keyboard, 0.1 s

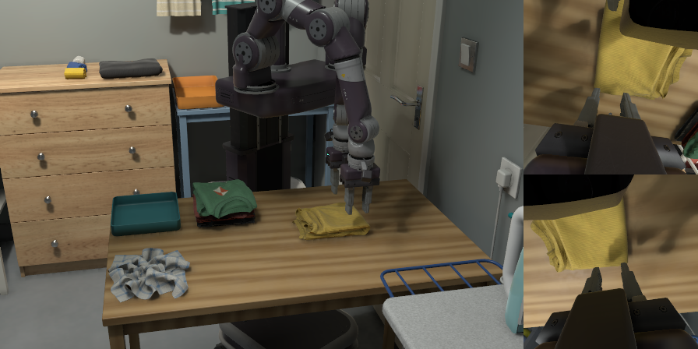R 252 712 1481, -1 100 1, 98 1 21, 37. L 229 711 1612, 0 100 0, -98 0 -20, 39. Base. Camera 792, 0 38 92, 100 1 0

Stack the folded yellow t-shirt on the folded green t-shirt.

R> d8 f3 w1 z3 L> d8 f3 w2
